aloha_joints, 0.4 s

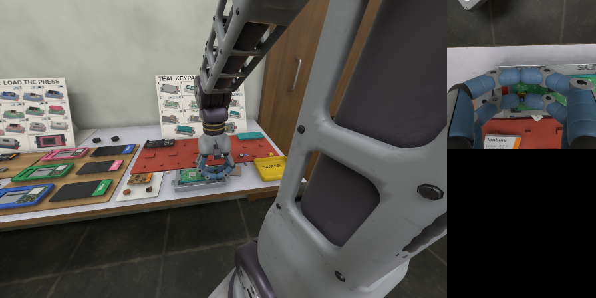R joints 17 -6 135 2 57 -77, 594 -78 31, -8 6 -99, 52 85 1, 0, tips 18 -7 130, 18 6 130, -18 11 131, -18 -11 132. Torso joints 157. Base. Head -41 34. Camera 313 132 368, 63 -54 -56, -66 -76 0
[0.305, -0.108, 2.349, 0.040, 1.001, -1.350, 0.00, 0.018, -0.007, 0.130, 0.018, 0.006, 0.130, -0.018, 0.011, 0.131, -0.018, -0.011, 0.132, 0.157, 0.000, 0.000, 0.000, -0.714, 0.592]

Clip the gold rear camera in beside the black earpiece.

[0.305, -0.106, 2.352, 0.041, 0.996, -1.350, 0.06, 0.018, -0.013, 0.131, 0.018, 0.013, 0.131, -0.018, 0.013, 0.130, -0.018, -0.013, 0.130, 0.157, 0.000, 0.000, 0.000, -0.713, 0.593]
